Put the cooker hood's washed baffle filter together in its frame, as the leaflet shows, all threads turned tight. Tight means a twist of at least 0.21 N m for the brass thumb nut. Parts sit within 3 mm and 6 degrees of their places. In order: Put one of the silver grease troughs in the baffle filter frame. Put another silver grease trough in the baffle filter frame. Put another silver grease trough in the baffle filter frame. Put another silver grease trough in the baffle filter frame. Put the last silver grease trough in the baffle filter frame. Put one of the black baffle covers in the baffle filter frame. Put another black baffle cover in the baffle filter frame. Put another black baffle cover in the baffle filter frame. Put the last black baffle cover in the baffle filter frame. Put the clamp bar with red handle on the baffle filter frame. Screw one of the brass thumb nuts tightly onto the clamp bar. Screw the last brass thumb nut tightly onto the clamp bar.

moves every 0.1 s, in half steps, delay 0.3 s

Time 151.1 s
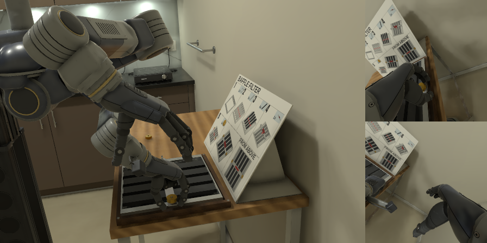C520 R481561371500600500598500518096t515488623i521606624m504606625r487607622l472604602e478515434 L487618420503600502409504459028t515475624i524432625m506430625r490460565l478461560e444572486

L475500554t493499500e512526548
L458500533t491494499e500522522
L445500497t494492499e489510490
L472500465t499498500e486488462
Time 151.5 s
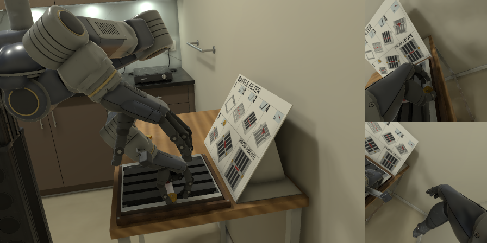C520 R482560372500600500598500518096t515488623i521606624m504606625r487607622l472604602e478515435 L485617429503600500409503459035t521482625i524432625m506431625r490460566l478461560e448578497

L513498447t501500500
L524498433
L521498437
L532498474i500504499
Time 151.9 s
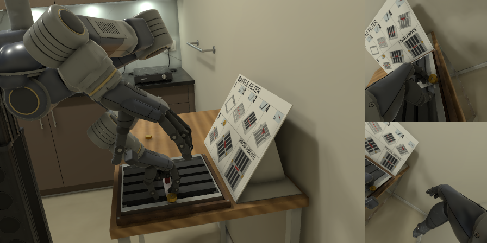C520 R482560373500600500598500518096t515488623i521606624m504606625r487607622l472604602e478515435 L481617427503600502409504458030t513475624i523426626m506431625r490460566l478461560e445577491

L544498519i500501500m500507499
L522498547m500502500
L487498553i500499500m501500500
L478500555m500499500
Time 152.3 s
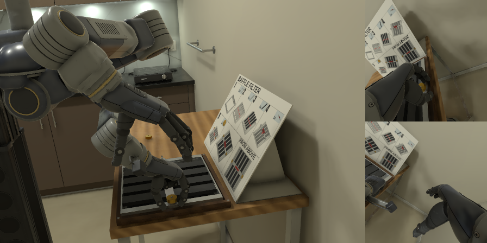C520 R481561371500600500598500518096t515488623i521606624m504606625r487607622l472604602e478515434 L487617420503600502409503459029t515475624i524432625m506431625r490460566l478461560e444572486

L477502553t493498500e514524547
L459502531t491492499e504516522
L445500495t494491499
L472500465t500498500
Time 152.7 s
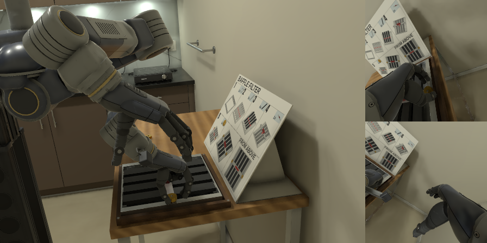C520 R482560372500600500598500518096t515488623i521606624m504606625r487607622l472604602e478515435 L485617429503600501409503459037t520483625i524431625m507431625r490460566l478461560e448579497

L511498448
L523498436i501503500
L521498437t501501500i501507500
L534498473
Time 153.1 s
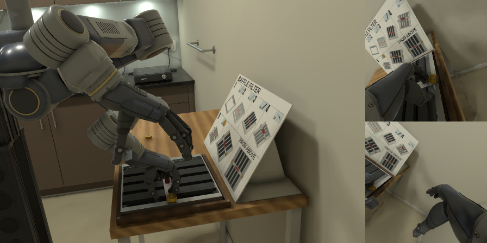C520 R482560372500600500598500518096t515488623i521606624m504606625r487607622l472604602e478515435 L480618427503600502409504458030t514474624i523426626m506431625r490460566l478461560e445577491

L544498519i500501500m500507498
L524496546
L487498551i500499500m500501500
L475500554e518526551
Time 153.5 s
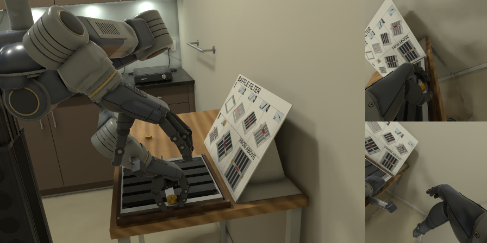C520 R481561371500600500598500518096t515488623i521606624m504606625r487607622l472604602e478515434 L487618420503600502409503459028t515475624i524432626m506430626r490460566l478461560e444572486

L477500553t493499500m500499501
L462500532t491493499m500499500
L445500495
L470500465t500498500
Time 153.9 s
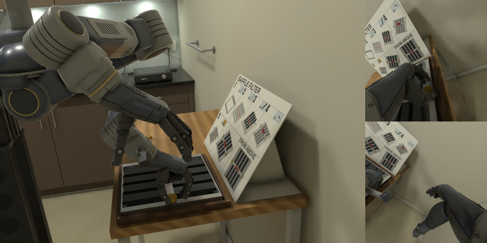C520 R482560372500600500598500518096t515488623i521606624m504606625r487607622l472604602e478515435 L485617429503600501409503459035t520482625i524432626m506432625r490460566l478461560e448578497

L511500448t502500500
L524498433
L516498432i500506499
L503498456i500505499
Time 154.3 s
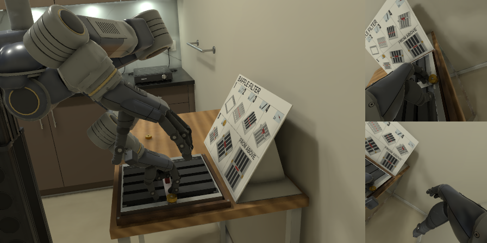C520 R482560373500600500598500518096t515488623i521606624m504606625r487607622l472604602e478515435 L479617428503600502409504458030t513475625i523428626m506431625r490460566l478461560e445577491

Li500501500m501508499
L496496502m500506499
Li500499500m500505499
Lm499504499
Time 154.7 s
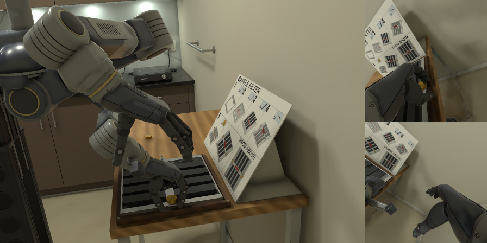C520 R482561371500600500598500518096t515488623i521606624m504606625r487607622l472604602e478515434 L483618417503600502409503459029t515475624i524432625m506429626r490460566l478461560e442572483

hold
L512498512m499503499
L541498529
L539498544m500501499
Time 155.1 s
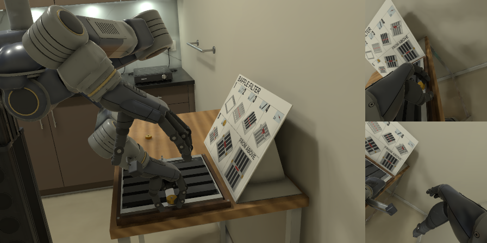C520 R482560372500600500598500518096t515488623i521606624m504606625r487607622l472604602e478515435 L483617417503600501409503459028t515475625i524431625m507432626r490460566l478461560e442572483

L503500547m500498500e523516542
L477500549m500497501
L477500558t494499500m500497501
L469500546t491497499
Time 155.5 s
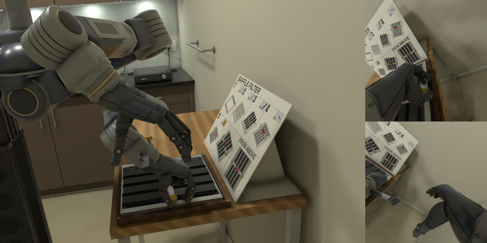C520 R482560372500600500598500518096t515488623i521606624m504606625r487607622l472604602e478515435 L489617423503600501409503459028t518476625i524431625m506434624r490460566l478461560e446574490

L449500518t490491498
L453500480
L494500454t500499500
L520500440t502501501
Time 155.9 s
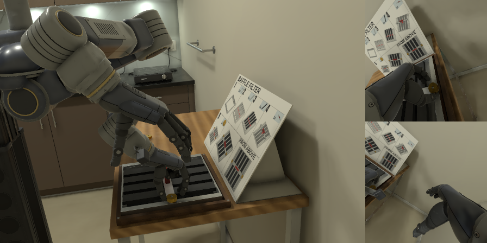C520 R481560372500600500598500518096t515488623i521606624m504606625r487607622l472604602e478515435 L482617432503600501409503459030t515477625i524431625m506431625r490460566l478461560e447580497

L521498432
L527498454i500507499
L543496497m501507498
L537496536i500501500
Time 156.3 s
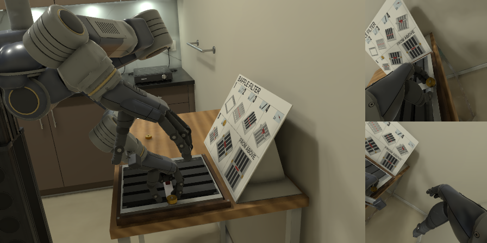C520 R482560372500600500598500518096t515488623i521606624m504606625r487607622l472604602e478515434 L482618424503600502410504458032t514475624i524427626m505427626r490460566l478461560e443574486

L504498549i500499500e524518546
L479500552i500499500e520526550
L477500558e516528552
L466500545t491499499m500499500
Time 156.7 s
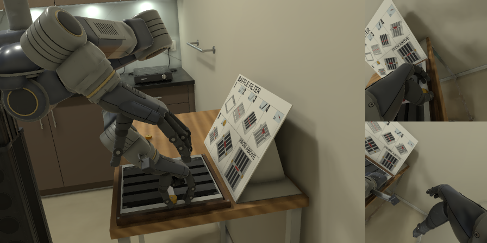C520 R482560372500600500598500518096t515488623i521606624m504606625r487607622l472604602e478515435 L489617423503600501409503459029t517476625i524432625m506432625r490460566l478461560e446574490

L443502520t484495499
L453500485t490493498
L493500457t497498500
L523498440t501500500
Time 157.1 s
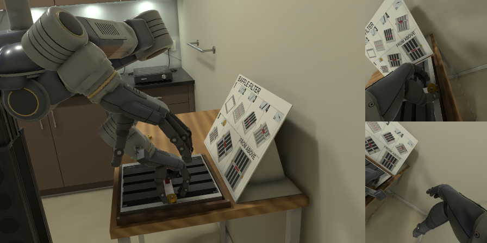C520 R482560371500600500598500518096t515488623i521606624m504606625r487607622l472604602e478515435 L482617432503600501409503458031t518478625i524431625m506431625r490460566l478461560e447580497

L522498430
L515498453i501507499
L510496497i500503500m500507499
L505496533i500501500m500507499
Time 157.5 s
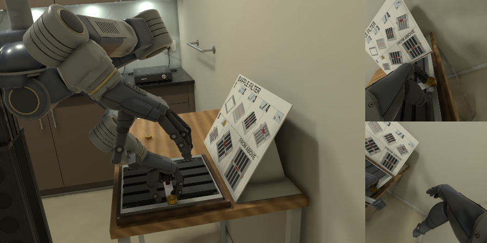C520 R482560372500600500598500518096t515488623i521606624m504606625r487607622l472604602e478515435 L482618424503600502410504458032t514475624i524427626m506428626r490460566l478461560e443574486

L497498541i500499500
L491500528m500504499
Lm500501499
Lm500499500
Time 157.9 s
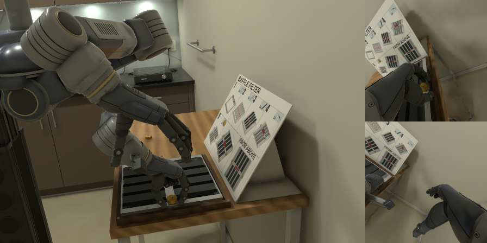C520 R481560372500600500598500518096t515488623i521606624m504606625r487607622l472604602e478515435 L484617423503600501409503459028t515475624i524432625m506431626r490460566l478461560e445576490

L497498499m500498500
Lm500498501
hold
hold
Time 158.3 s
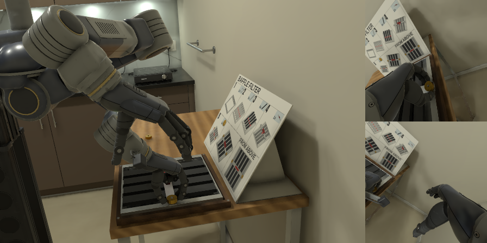C520 R482560372500600500598500518096t515488623i521606624m504606625r487607622l472604602e478515434 L483618425503600501409503459028t515475624i524431625m506432625r490460566l478461560e445577491

L497500499503500496500t500496500i500505500m500505500
L496498497504500494500
L496498497502500495500t500496500i500505500m500506500
Lt500501500i499501500m500501500
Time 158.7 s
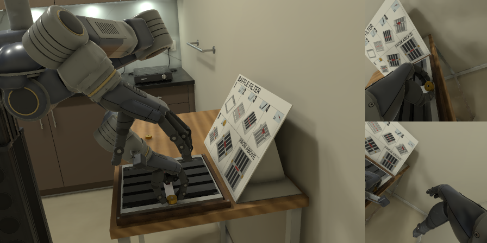C520 R482560372500600500598500518096t515488623i521606624m504606625r487607622l472604602e478515435 L484618426503600502409504459029t515475624i524431625m506431626r490460566l478461560e445577491

L498498501t501489497i499506498m500506497r500500498l501499499
L498498501500502500500t503477492i498512496m499511494r500500497l501500497
L498498501500508500500t504468488i498516495m499515493
L498498501499518498500t504470488i498515495r500500497l501500497e512502521
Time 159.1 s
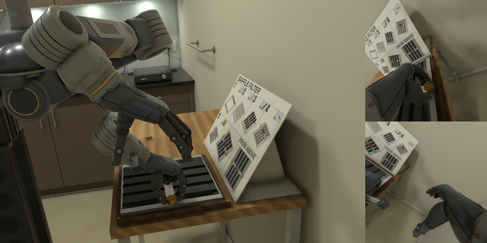C520 R482560372500600500598500518096t515488623i521606624m504606625r487607622l472604602e478515435 L484618425506600503409507459022t515473624i524435626m506435626r490460566l478461560e445576490

L496496502499538498500t504470488i497516495r500500497l501500497
L499496503500558500500m500514494r500500497
L499498503500568500500r500500497l500500498
L498498501500564500500t500471488i498516494r500500497l500500498
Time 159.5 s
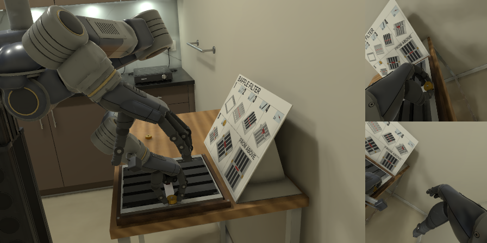C520 R482560372500600500598500518096t515488623i521606624m504606625r487607622l472604602e478515435 L483618425507600503405507469019t515470624i524436625m506437625r490460563l479461557e447578495

L497496499500540500500e514504542
Lt495471488i498517494m500511495r500499498l500499498
hold
L496496497497502499500
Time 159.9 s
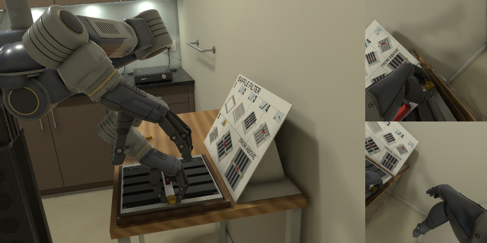C520 R482560372500600500598500518096t515488623i521606624m504606625r487607622l472604602e478515434 L484618426507600500401507514018t521470624i523435625m506439624r491460559l479461554e451581508

Lt493471488r499499499l500499499
hold
L496496497500504500500
L496496497500524500500t492471488i499517494r500499499l500499499
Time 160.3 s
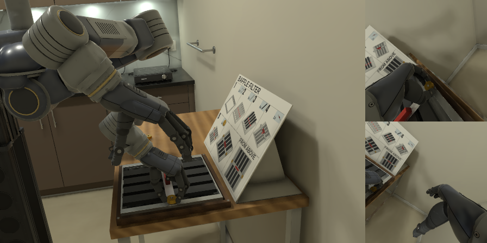C520 R482560372500600500598500518096t515488623i521606624m504606625r487607622l472604602e478515434 L484618426507600499402507516018t521470624i523435625m506439624r491459558l479460552e451582509

L497496499500542500500
L497496499500532500500
Lt492471488r500498499
hold
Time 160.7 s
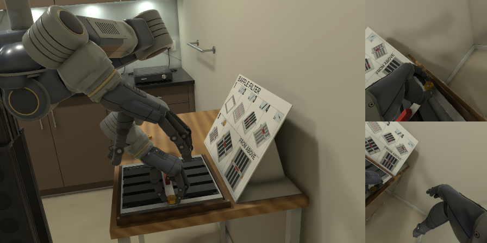C520 R482560372500600500598500518096t515488623i521606624m504606625r487607622l472604602e478515434 L484618426507600499404507528018t519470624i524435625m506438624r490458557l478459551e452582513

hold
L497498499497526499500t491471488i497516495m500511495
L497498499497544499500
L497496499500532500500e507496528
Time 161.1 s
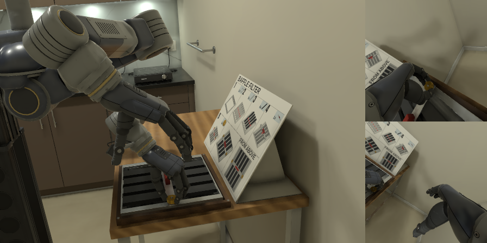C520 R482560372500600500598500518096t515488623i521606624m504606625r487607622l472604602e478515434 L484618426506600498407507536018t519470624i524435625m506438625r490457556l478458551e452582514

L497496499500514500500t490471488i498516494
hold
hold
Lt496479492i498512496m500508496
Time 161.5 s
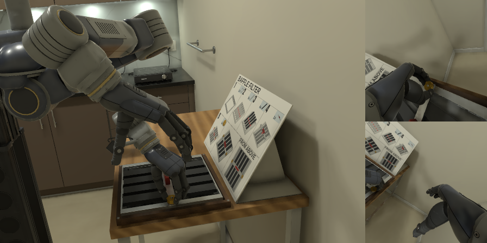C520 R482560372500600500598500518096t515488623i521606624m504606625r487607622l472604602e478515434 L484618426506600496416507555018t519470624i524435626m506438625r490457556l478458551e453583520

Lt497492498i499504499m500503499
Lt500501500i500499500m500499500
Lt499502500i500498500m500498500
Lt499503500i500497500m500496500
Lt499503500i500496500m500496500
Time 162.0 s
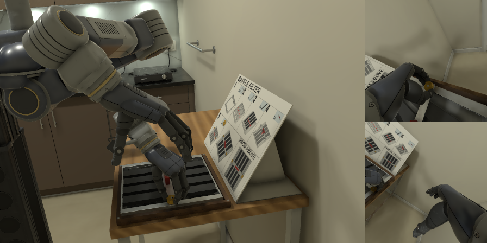C520 R482560372500600500598500518096t515488623i521606624m504606625r487607622l472604602e478515434 L484618426506600496417507555019t520471624i524435625m505438625r490457556l478458551e453583520

Lt497507500i500494500m501491500r500502504l500502504
Lt497506500m501492500l500501503
Lt497504500m501495500r500502507l501502506
Ll500500503
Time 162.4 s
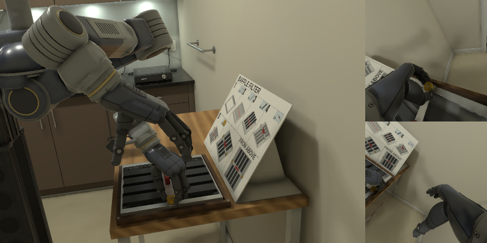C520 R482560372500600500598500518096t515488623i521606624m504606625r487607622l472604602e478515434 L484617425506600496417507556027t519474624i524431625m505433625r490457556l478458551e453582520

Ll500500503
L497488504t499500500r500500502l500500502
L496476506r500500502
L493470519500496500500
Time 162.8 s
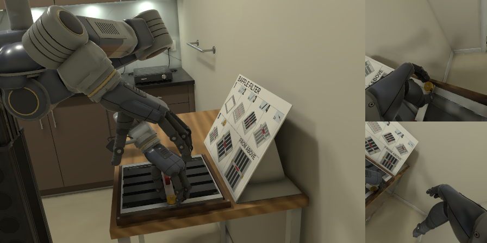C520 R482560372500600500598500518096t515488623i521606624m504606625r487607622l472604602e478515434 L484617425506600496417507556037t516480624i524427625m506427625r490459563l478460556e453583520

L489470538500494500500r500500502l500500501
L483480570501490502500r500501501e497510550
L473492602501486502500r500501501e487522575
L467498622501482502500e472534589
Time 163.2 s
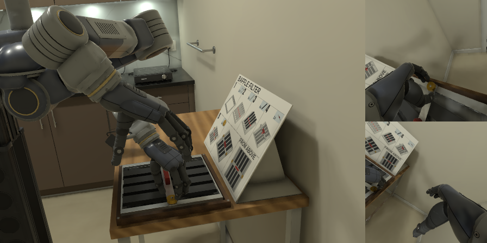C520 R482560372500600500598500518096t515488623i521606624m504606625r487607622l472604602e478515434 L483612428506600496416507554037t515480624i524427625m506427625r490459565l478460558e454582523

L466500632502480504500l501501501e459536595
L465500636502480504500e448534596
L464500637502480504500e438534596
L464502637504480503500e423530594
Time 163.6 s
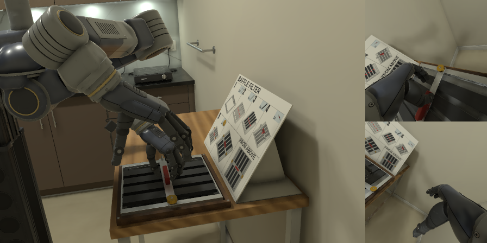C520 R482560372500600500598500518096t515488623i521606624m504606625r487607622l472604602e478515434 L478611451505600497410506544037t515480624i524427625m506427625r490460566l478460559e448589542

L464502637504480503500e412524593
L465500634502480504500e401516590
L466500632502482504500e392504585
L467498631504482503500e395466601
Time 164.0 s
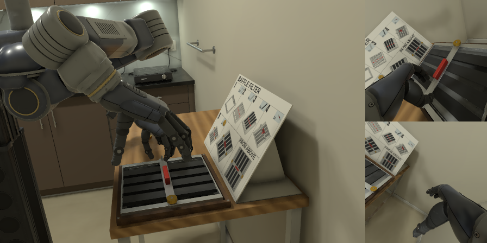C520 R482560372500600500598500518096t515488623i521606624m504606625r487607622l472604602e478515434 L471611481504600498405505530037t515480624i524427625m506427625r490460566l479461560e431596563

L467500631504480503500e392430612
L466502632502480504500e366430591
L465502630502482504500e342446555
L466500627502482504500e337450525
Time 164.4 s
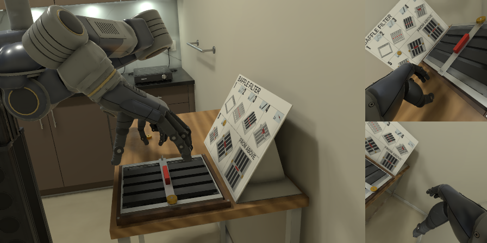C520 R482560372500600500598500518096t515488623i521606624m504606625r487607622l472604602e478515434 L464610510503600499401503516037t515480624i524427625m506427625r490460566l479461560e406589586

L467498626501480502500e346446503
L472500609501482502500
L479502581501488502500
L488516550501492502500
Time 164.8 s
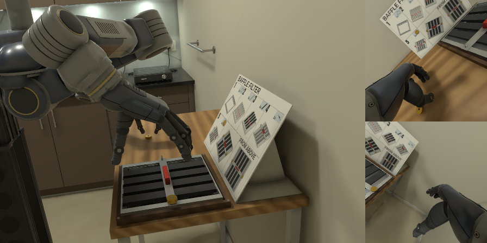C520 R481560372500600500598500518096t515488623i521606624m504606625r487607622l472604602e478515434 L457611539501600500400501501037t515480624i524427625m506427625r490460566l479461560e371577593

L493536523e474494488
L496540506e488492497
L498528501e497490504
L498514501e500494504
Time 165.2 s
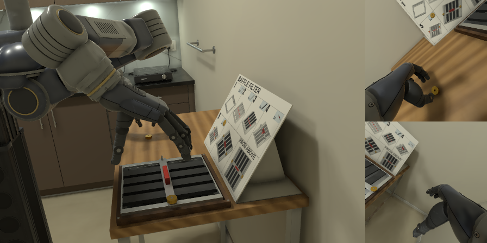C520 R482560372500600500598500518096t515488623i521606624m504606625r487607622l472604602e478515434 L453613555500600500400500493037t515480624i524427625m506427625r490460566l479461560e357573590

L497504499e501498502
Le501500502
hold
hold
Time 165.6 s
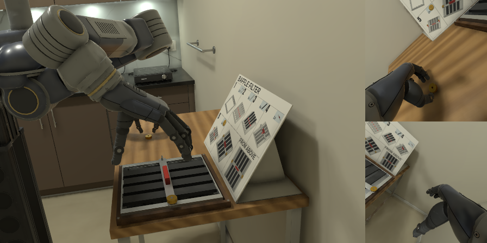C520 R482560372500600500598500518096t515488623i521606624m504606625r487607622l472604602e478515434 L453619555500600500400500493037t515480624i524427625m506427625r490460566l479461560e357571590

hold
L499500498
hold
L499500498
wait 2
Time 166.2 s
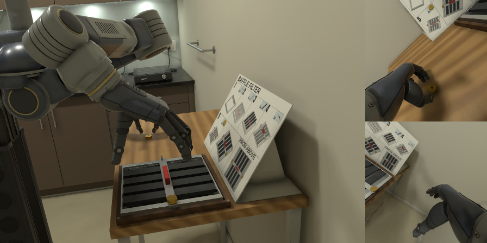C520 R482560372500600500598500518096t515488623i521606624m504606625r487607622l472604602e478515434 L453619555500600500400500493037t515480624i524427625m506427625r490460566l479461560e357571590

L497514499e502492504
L497530499e504484509
L497530499e506486508
L499522498e505492506
L497512499e504496503
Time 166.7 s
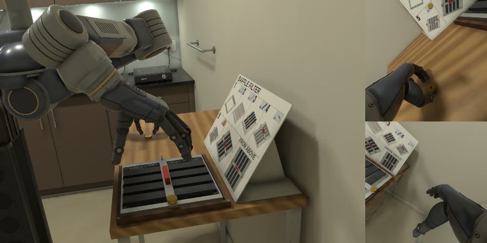C520 R482560372500600500598500518096t515488623i521606624m504606625r487607622l472604602e478515434 L453623555500600500400500493037t515480624i524427625m506427625r490460566l479461560e358570591

hold
hold
hold
Lt500496500i500504500m500504500
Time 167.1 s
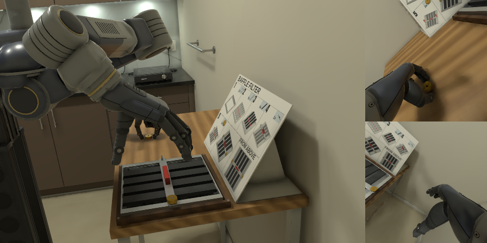C520 R482560372500600500598500518096t515488623i521606624m504606625r487607622l472604602e478515434 L453626555500600500400500493037t515480624i524427625m506427625r490460566l479461560e358568592

Li500505500
Lt500496500i500505500m500504500
Lt500497500i500505500m500504500
Lt500497500i500505500m500504500
Lt500497500i500505500m500504500
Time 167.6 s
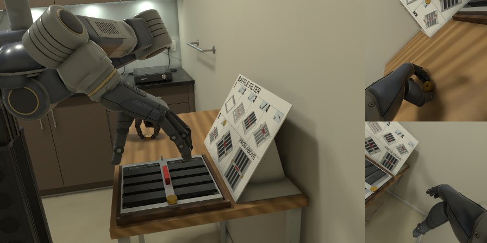C520 R482560372500600500598500518096t515488623i521606624m504606625r487607622l472604602e478515434 L453626555500600500400500493029t515476624i524432625m506431625r490460566l479461560e358568592

Lt500497500i500506500m500504500
Lt500499500i500501500m500505500
Lt499500500i500502499m501500500
Lt500493499i499504499m500502499r500500499l500500499
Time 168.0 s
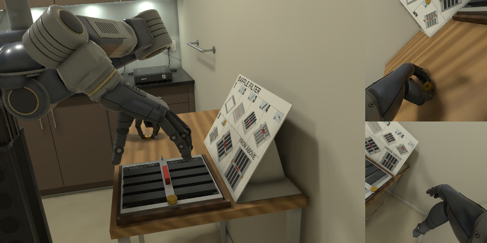C520 R482560372500600500598500518096t515488623i521606624m504606625r487607622l472604602e478515434 L453626555500600500400500493023t515474624i524436626m506435625r490460566l479461560e358568592

Lt501486497i499507498m500504498r500500497l500500497
Ll501500497
Lt502487497i499508498m499506498r500500497
Lt502487497r500500497l501499497
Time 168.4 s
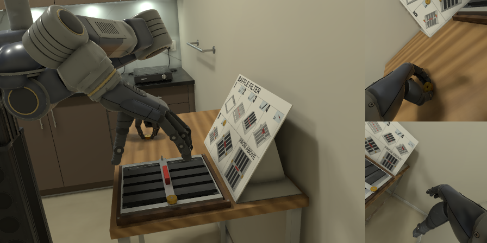C520 R482560372500600500598500518096t515488623i521606624m504606625r487607622l472604602e478515434 L453626555500600500400500493021t515473624i524437626m507436625r490460565l479461559e358568592

hold
Lt502486496m500506498r500500497
Lr500500497l500500498
L500496500t502485496i498508498l500500498
